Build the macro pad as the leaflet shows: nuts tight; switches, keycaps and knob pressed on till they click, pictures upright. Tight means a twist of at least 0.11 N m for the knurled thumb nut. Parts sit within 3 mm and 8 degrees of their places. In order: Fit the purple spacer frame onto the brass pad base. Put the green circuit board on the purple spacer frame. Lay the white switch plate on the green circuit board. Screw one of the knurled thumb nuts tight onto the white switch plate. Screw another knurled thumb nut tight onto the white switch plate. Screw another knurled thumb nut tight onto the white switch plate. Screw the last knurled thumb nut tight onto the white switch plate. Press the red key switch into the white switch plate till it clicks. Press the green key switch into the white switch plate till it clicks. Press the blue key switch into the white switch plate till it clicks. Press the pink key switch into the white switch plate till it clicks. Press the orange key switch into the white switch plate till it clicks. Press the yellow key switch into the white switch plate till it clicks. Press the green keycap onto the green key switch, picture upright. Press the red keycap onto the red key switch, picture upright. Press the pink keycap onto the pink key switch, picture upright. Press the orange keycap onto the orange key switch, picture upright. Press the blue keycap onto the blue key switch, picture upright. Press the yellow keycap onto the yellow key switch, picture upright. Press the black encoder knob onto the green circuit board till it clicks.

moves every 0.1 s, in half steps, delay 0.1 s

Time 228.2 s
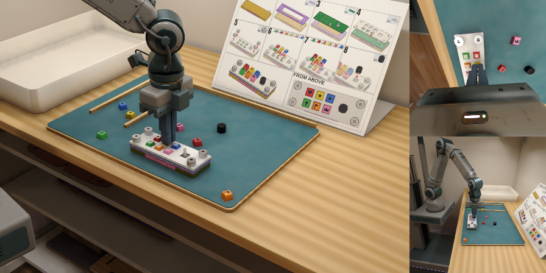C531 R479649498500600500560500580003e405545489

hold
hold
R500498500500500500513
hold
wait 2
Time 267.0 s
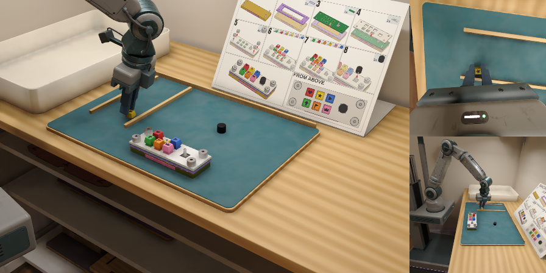C531 R453652539477597511541499591014e403546498

R529448458509418481500
R535460449508402479500
R537478448507394480500
R536490446503392482500
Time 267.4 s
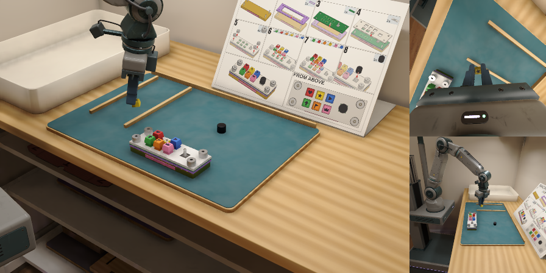C531 R458643531485599506491492599014e399543491

R536498446501392481500
R536500446497392483500
R536500446494390485500
R536500446490390487500
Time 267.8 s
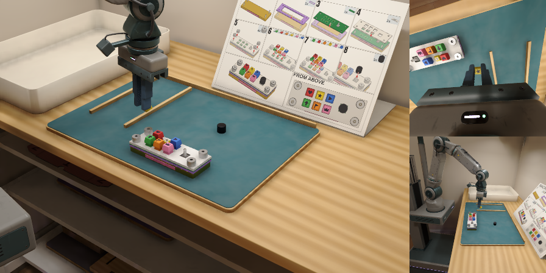C531 R465641520496600499424497565014e398542487

R537500448488390488500
R537500448486392492500
R536500446483392494500
R534500447478394494500
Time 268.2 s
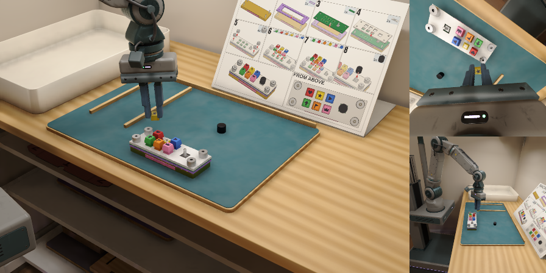C531 R473641509508599492400507494014e397541484

R531500454479404496500
R526500461480420498500
R521504472486442499500
R512510481490464499500
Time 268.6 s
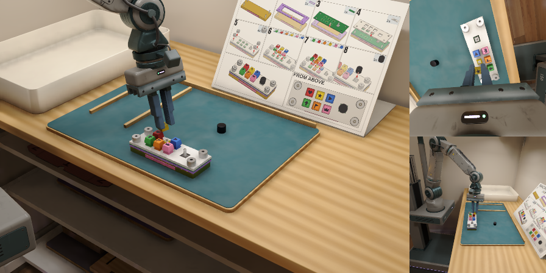C531 R479641500518597486426504433014e397541481

R507512491495480499500
hold
hold
hold
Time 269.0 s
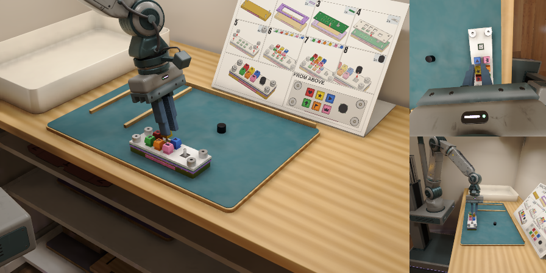C531 R481643497521597484440500420014e398541481

R500504500
R500508500
R500510500
R500508500
R500508500
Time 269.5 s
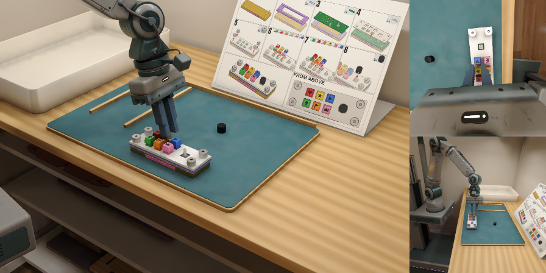C531 R481644497521597484439500420014e398541481

R500508500
hold
hold
R500502500501500502510
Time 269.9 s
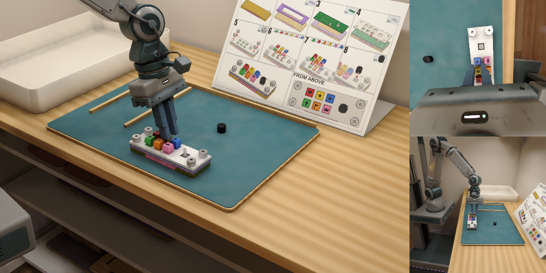C531 R481645497521597484439500420014e399541482

R500502500501500502504
hold
R498496501502500503500
R497488502505500509500
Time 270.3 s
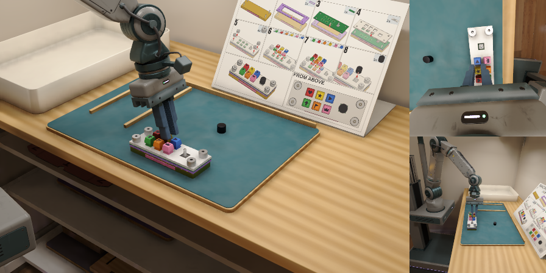C531 R481645497520597485439500420014e399541482

R495486503514500520500
R492490507521500527500
R492496507522500526500
R494498506516500519500
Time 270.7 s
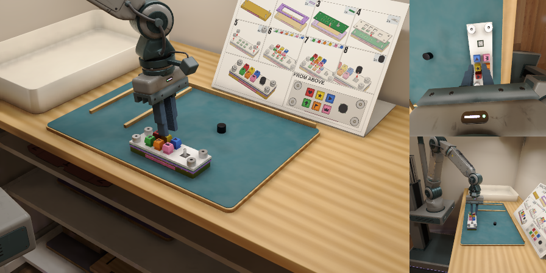C531 R480643498509599493439500420018e401542480

R497498502508500509500
R499500503
hold
hold
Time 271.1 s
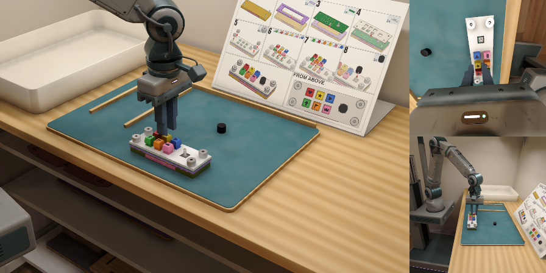C531 R479643498500600500440500420018e404543479

R499504498500500500482
R499508498
R499510498
R500510500
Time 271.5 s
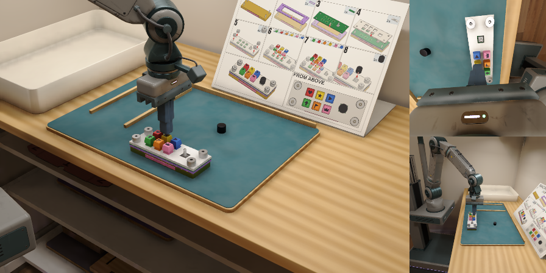C531 R479644498500600500440500420000e404543479

R500510500
R500510500
R500512500
R500516500
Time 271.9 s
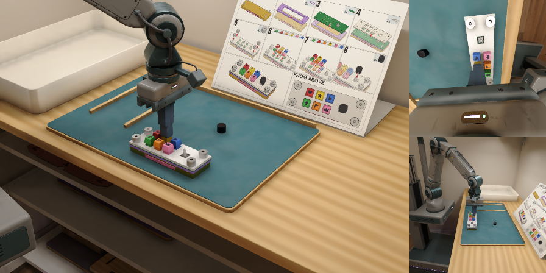C531 R479646498500600500440500420000e405543479

R500520500
hold
R500508500
R500496500
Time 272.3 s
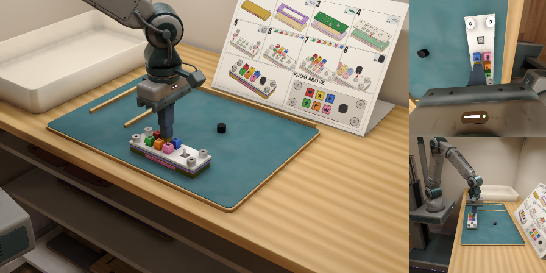C531 R479646498501600501440501420000e406543479

R500492500
R500488500
hold
hold
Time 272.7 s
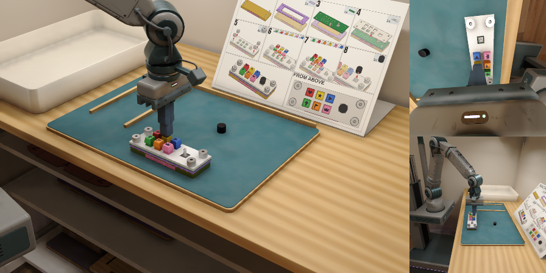C531 R479645498500600500440500420000e405543479

hold
R510492508498500501534
R524486521
R554490545500500500500
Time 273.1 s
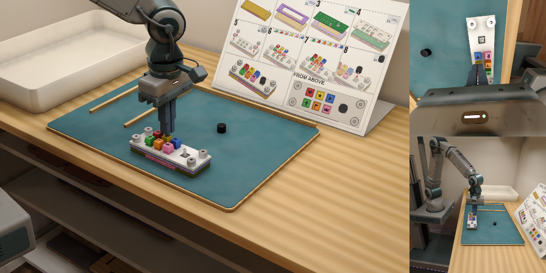C531 R480643499500600500439500420018e405543479

R579498563
R597504578
R598508579e585558550
R583524567
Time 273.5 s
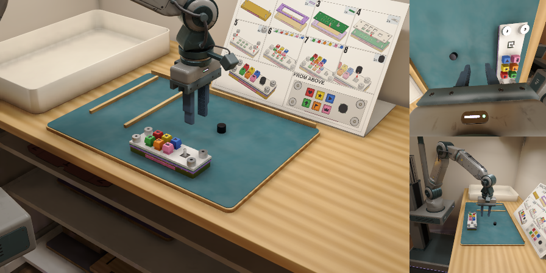C531 R496643512500600500439500420034e417549485

R562538550
R535538528
R514526512
R504514502
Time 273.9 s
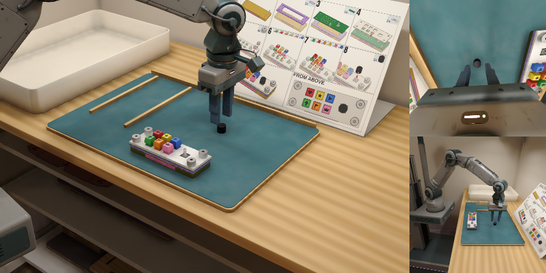C531 R507649521499600500439500420034e430560492

R501508502
R500506500500498500500
R500502500
hold
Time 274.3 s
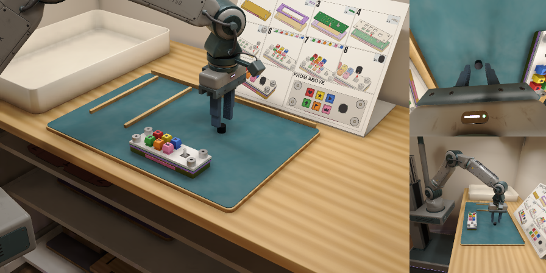C531 R507651521500600500440500420034e431561492

hold
R497510499
R496520498
R498524497
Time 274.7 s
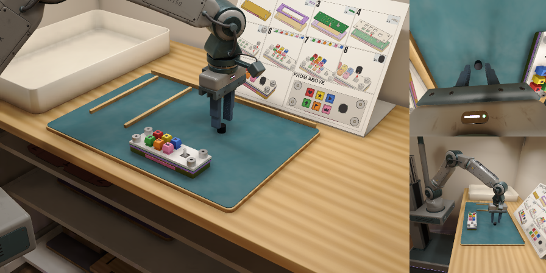C531 R507652521500600500440500420034e431561492

R499520498
R500512500
hold
hold
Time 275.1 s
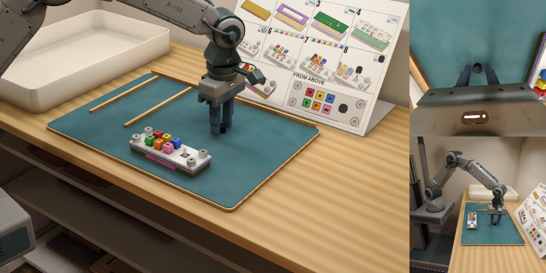C531 R507656521500600500440500420034e432562493

hold
R500500500500500500475
hold
hold
hold
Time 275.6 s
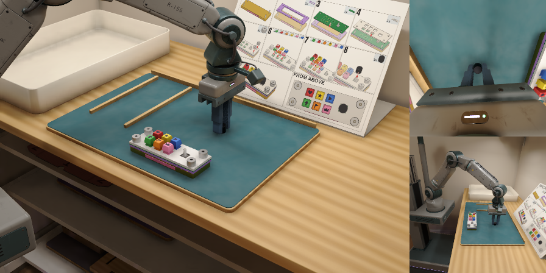C531 R507656521500600500440500420019e432562493

R499494498
R498482497
R490462483
R480444463
R465440437500502500500
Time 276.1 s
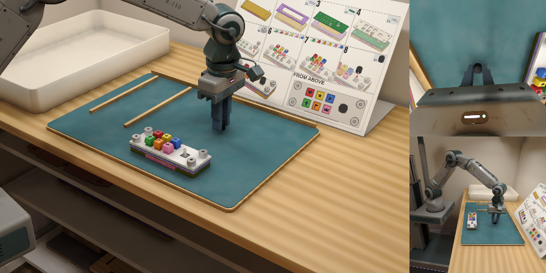C531 R507652520500600500440500420019e431560492

R453454416
R448474403
R447488401
R450498411
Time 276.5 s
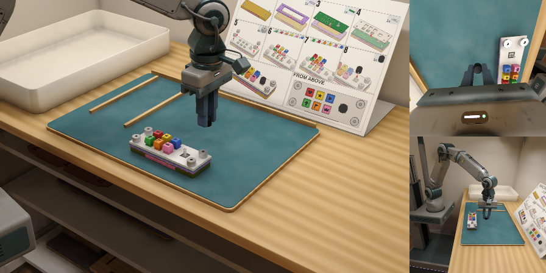C531 R498643504500600500439500420019e420551483

R459502427
R471506447
R483510468500502500500
R492510486
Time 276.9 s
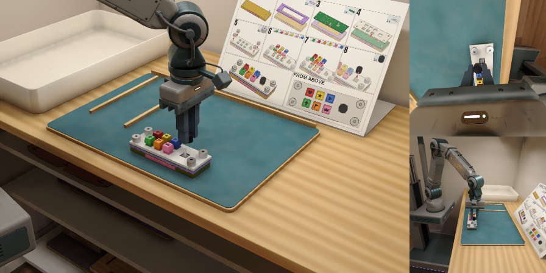C531 R489643489500600500440500420019e412546477

R498506497
hold
hold
R500500500
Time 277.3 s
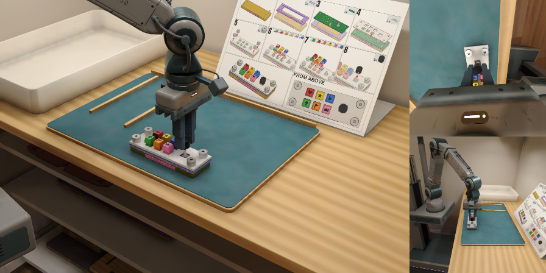C531 R488644487500600500439500421019e411545477

R500502500
R499506498
R499510498
R499512498
R500512500
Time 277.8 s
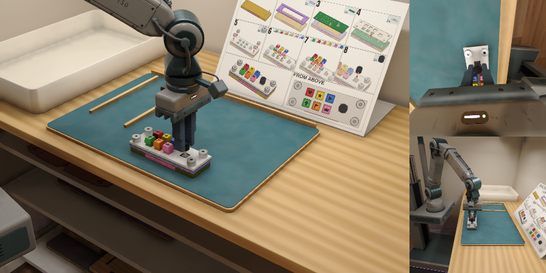C531 R488646487500600500439500421019e411546477

R500514500
R500512500
hold
hold
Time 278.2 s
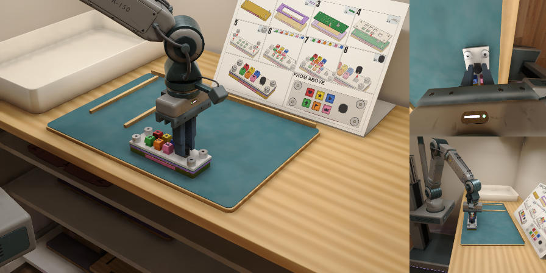C531 R488648487500600500439500421019e413546477

hold
R500500500500498500515
hold
hold
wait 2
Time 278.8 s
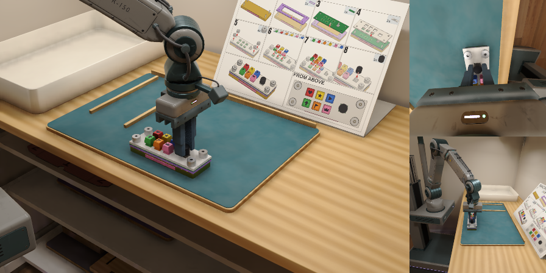C531 R488648487500600500440500420019e413546477

hold
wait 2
R500492500
R500480500
R500474500
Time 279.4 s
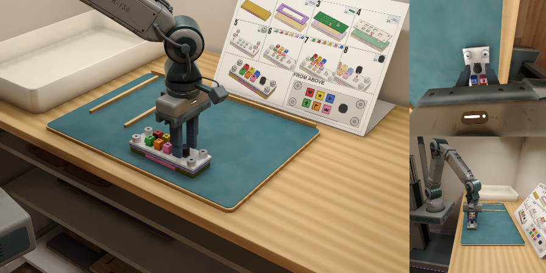C531 R488648487500600500440500420034e413546477

R500478500
R500486500
R500490500
R500494500
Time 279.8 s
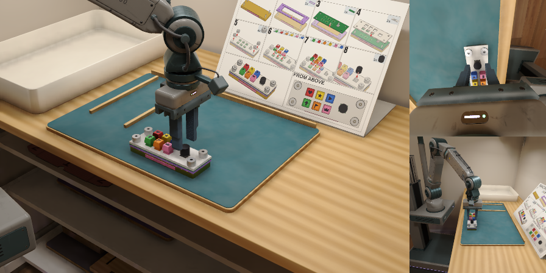C531 R488644487500600500440500420034e411545476

hold
hold
R500504500500500500466
R500508500
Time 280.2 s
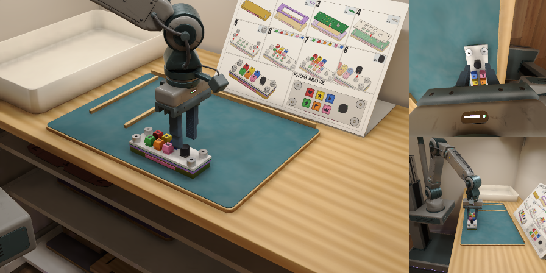C531 R488643487500600500440500420034e410545476

R500510500
R500510500
R500510500
R500510500
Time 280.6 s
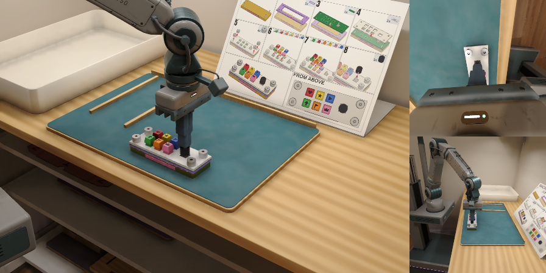C531 R488645487500600500440500420000e411545476

R500512500
R500518500
R500522500
R500524500
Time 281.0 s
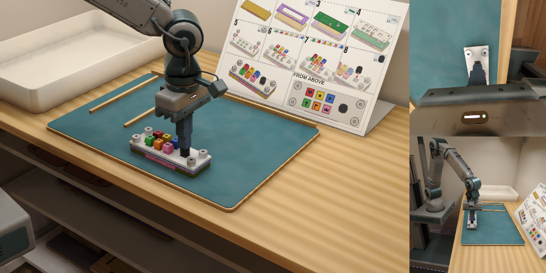C531 R488646487501600500440501420000e412546477

R500510500
R500498500
R500492500
R500488500
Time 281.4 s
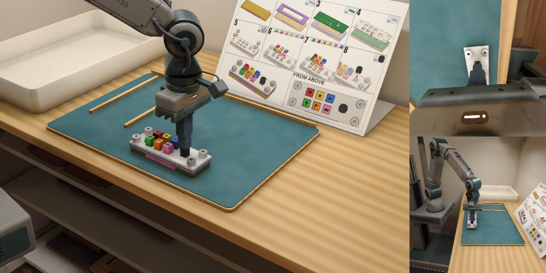C531 R488645487500600500440500420000e411546477

hold
hold
hold
R500480500500500500540
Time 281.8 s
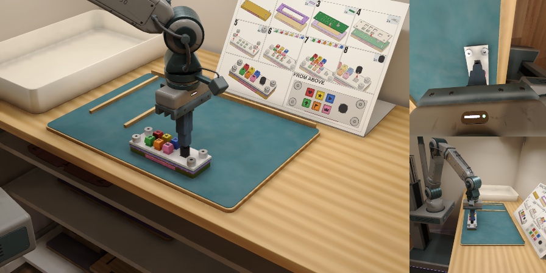C531 R488644487500600500440500420000e411545476

R500456500500500500540
R498420501500500500538
R498394504
R492388507
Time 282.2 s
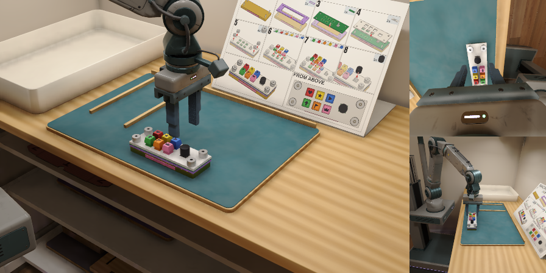C531 R488633487500600500440500420050e408544476

R490404511
R487442513
R485478511
R487498510
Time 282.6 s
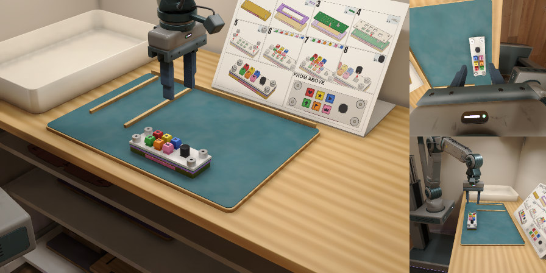C531 R485616489500600500440500420050e401541476

R492502507
hold
hold
R500500500
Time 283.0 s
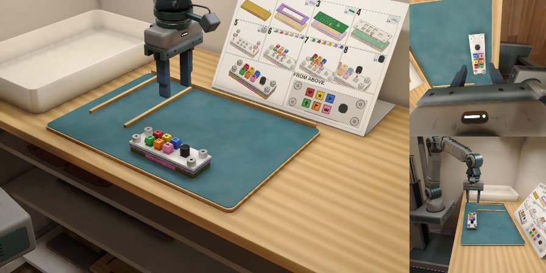C531 R484617491500600500440500420050e399541476

hold
hold
hold
hold
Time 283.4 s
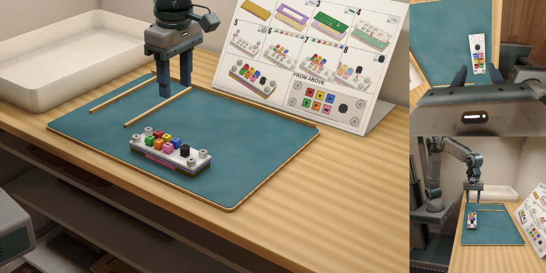C531 R484617491500600500440500420050e399541476

hold
hold
hold
hold
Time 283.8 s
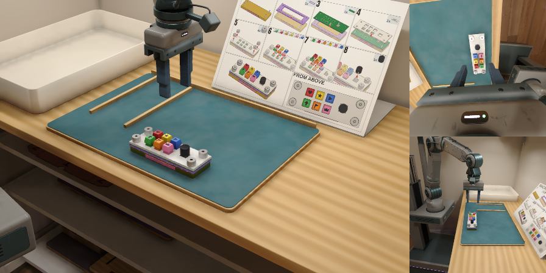C531 R484616491500600500440500420050e399541476

done
